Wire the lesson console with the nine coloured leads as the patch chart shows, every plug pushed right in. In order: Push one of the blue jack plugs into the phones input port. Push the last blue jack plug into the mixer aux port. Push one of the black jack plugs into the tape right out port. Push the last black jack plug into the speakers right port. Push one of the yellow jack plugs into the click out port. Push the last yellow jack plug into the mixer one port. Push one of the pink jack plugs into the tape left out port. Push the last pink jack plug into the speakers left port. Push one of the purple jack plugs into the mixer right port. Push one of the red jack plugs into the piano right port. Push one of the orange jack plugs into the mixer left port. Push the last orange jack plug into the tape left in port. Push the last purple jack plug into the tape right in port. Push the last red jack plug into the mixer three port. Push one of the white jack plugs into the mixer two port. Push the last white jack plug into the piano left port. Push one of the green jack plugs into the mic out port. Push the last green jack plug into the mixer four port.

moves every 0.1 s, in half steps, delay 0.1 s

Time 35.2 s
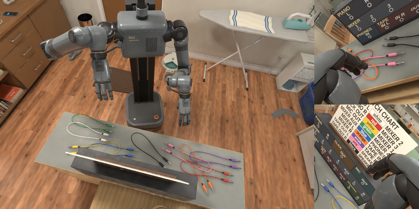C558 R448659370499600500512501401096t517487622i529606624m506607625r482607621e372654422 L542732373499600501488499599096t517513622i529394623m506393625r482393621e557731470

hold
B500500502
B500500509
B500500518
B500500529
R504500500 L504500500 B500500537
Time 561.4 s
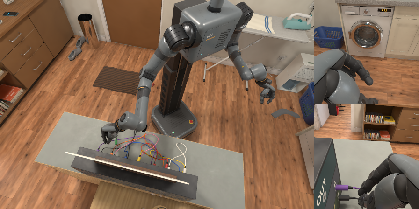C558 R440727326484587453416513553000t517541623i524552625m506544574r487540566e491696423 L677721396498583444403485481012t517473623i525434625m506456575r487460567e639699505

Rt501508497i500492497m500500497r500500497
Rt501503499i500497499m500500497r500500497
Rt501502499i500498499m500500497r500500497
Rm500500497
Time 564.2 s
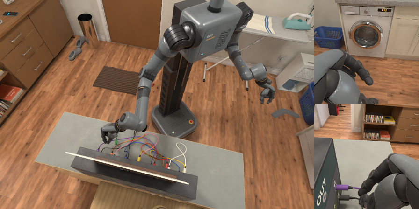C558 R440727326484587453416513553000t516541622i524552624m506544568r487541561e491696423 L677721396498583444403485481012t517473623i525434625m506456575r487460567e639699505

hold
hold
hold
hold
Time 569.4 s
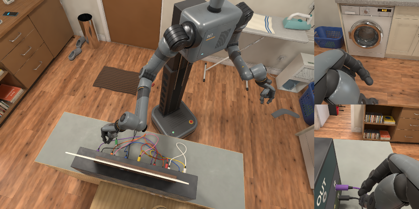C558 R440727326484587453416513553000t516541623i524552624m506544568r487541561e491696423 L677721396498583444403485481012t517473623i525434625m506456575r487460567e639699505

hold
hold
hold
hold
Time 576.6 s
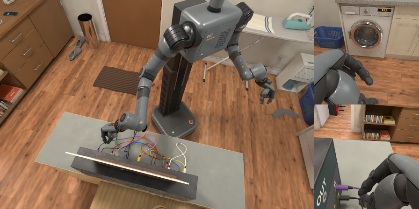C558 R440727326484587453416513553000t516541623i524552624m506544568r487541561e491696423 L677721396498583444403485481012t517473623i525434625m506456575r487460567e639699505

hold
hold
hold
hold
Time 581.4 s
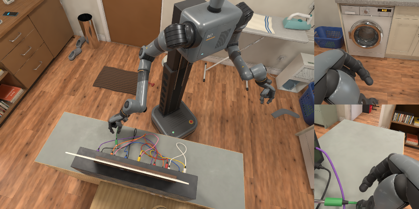C558 R445753352501587450403513520006t517531624i525562625m506544575r487540567e490687457 L677721396498583444403485481012t517473623i525434625m506456575r487460567e639699505

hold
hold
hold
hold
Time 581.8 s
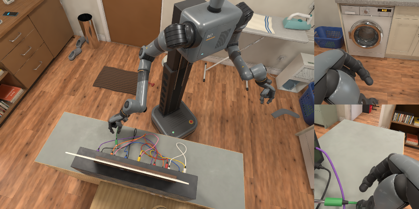C558 R445753352501587450403513520006t517531624i525562625m506544575r487540567e490687457 L677721396498583444403485481012t517473623i525434625m506456575r487460567e639699505

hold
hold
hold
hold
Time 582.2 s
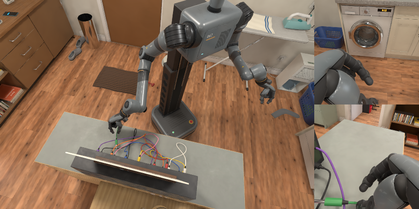C558 R445753352501587450403513520006t517531624i525562625m506544575r487540567e490687457 L677721396498583444403485481012t517473623i525434625m506456575r487460567e639699505

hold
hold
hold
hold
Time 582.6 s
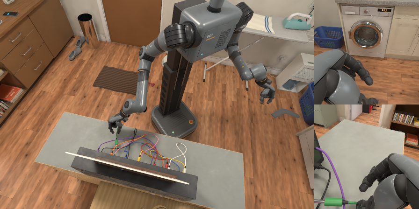C558 R445753352501587450403513520006t517531624i525562625m506544575r487540567e490687457 L677721396498583444403485481012t517473623i525434625m506456575r487460567e639699505

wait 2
R500504500
R500510500
R502516501e498500496
R503522499e492498495
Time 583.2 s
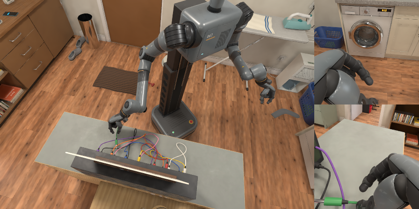C558 R445755352501587450403513520006t517531624i525562625m506544575r487540567e490687456 L677721396498583444403485481012t517473623i525434625m506456575r487460567e639699505

R500526500e494500494
R500524500
R500518500
R503512499
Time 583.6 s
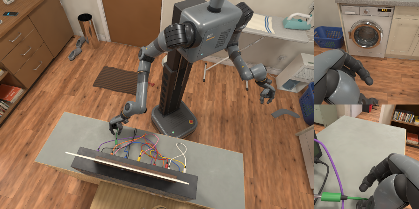C558 R445759352501587450403513520006t517531624i525562625m506544575r487540567e489687455 L677721396498583444403485481012t517473623i525434625m506456575r487460567e639699505

R502506501
hold
hold
R499504502t500502499i500497499
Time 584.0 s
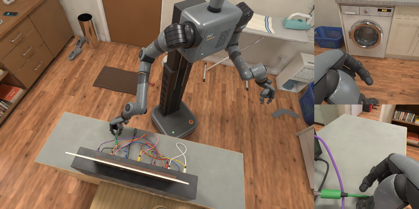C558 R445761352501587450403513520006t517531624i525562625m506544575r487540567e490688455 L677721396498583444403485481012t517473623i525434625m506456575r487460567e639699505

Rt500506498i499493498m500500498r500500498
R498504499t500505500i500495500m500500501r500499500
Rt500502501m500500501r500500501
R500500500t500501501i500498501m500500501r500500501
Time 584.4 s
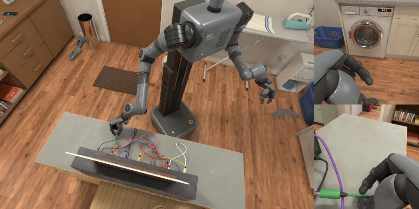C558 R445762352501587450403513520000t517535623i524557625m506544575r487540567e490688454 L677721396498583444403485481012t517473623i525434625m506456575r487460567e639699505

Rt500504500i500495500
Rt500505500i499494500
Rt500505500i499494499
Rt500506499i499493498
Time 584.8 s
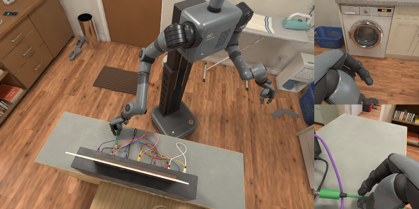C558 R445762352501587450403513520000t517537624i524553626m506544575r487540567e490688455 L677721396498583444403485481012t517473623i525434625m506456575r487460567e639699505

Rt500508499
Rt500505498i499495498
Rt500509497i499491497m500500498r500500498
Rt501513496i499486495m500500497r500500497
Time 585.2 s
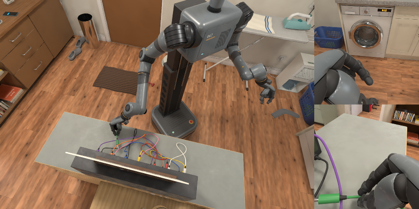C558 R445762352501587450403513520000t517538624i524553626m506544575r487540566e490688455 L677721396498583444403485481012t517473623i525434625m506456575r487460567e639699505

Rt501514496i499486495m500500497r500500497
Rm500500497r500500497
Rt502515495i499486494m500500497r500500497
Rm500500497r500500497
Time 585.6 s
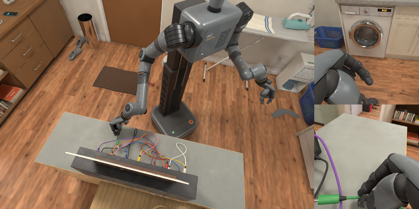C558 R445762352501587450403513520000t516538625i524552625m506544571r487540563e490688455 L677721396498583444403485481012t517473623i525434625m506456575r487460567e639699505

Rm500500497r500500497
Rm500500497r500500497
Rm500500497
Rm500500497r500501498
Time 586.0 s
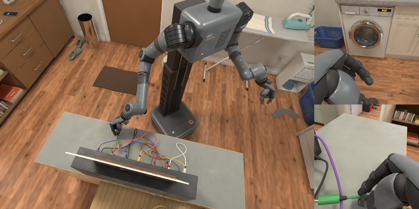C558 R445762352501587450403513520000t517539624i524553626m506544567r487540559e490688455 L677721396498583444403485481012t517473623i525434625m506456575r487460567e639699505

R500498500m500500497
R498494499m500501498
R498490499r500501499
R498486499
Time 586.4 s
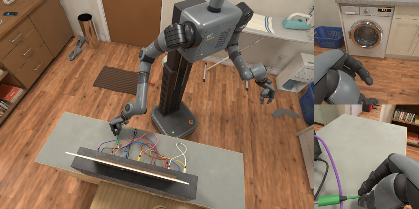C558 R445761352501587450403513520000t517539624i524553626m506545564r487542557e489688455 L677721396498583444403485481012t517473623i525434625m506456575r487460567e639699505

R498486499r500501499
R499488497
R499492497
hold
